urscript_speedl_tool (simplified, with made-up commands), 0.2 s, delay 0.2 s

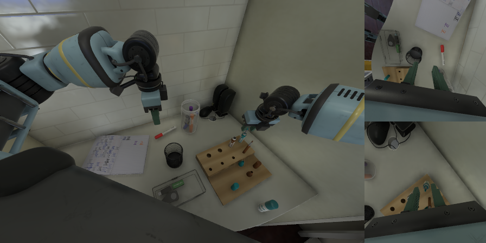R 300 434 347, 0 97 25, 100 0 0, 30. L -91 306 298, -1 100 -1, -20 1 98, 36. Base. Head 19 48. Camera 571, 0 74 67, 100 0 0

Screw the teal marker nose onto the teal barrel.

right: speedl(in_tool([-0.175, -0.044, -0.076, 0.08, 0.01, -0.31]), a=5)
right: rq_move(187)
left: speedl(in_tool([0.000, 0.000, -0.001, -0.04, 0.00, -1.87]), a=5)
left: rq_move(171)
set_base([0.000, 0.000, 0.00])
set_head([0.00, 0.00])
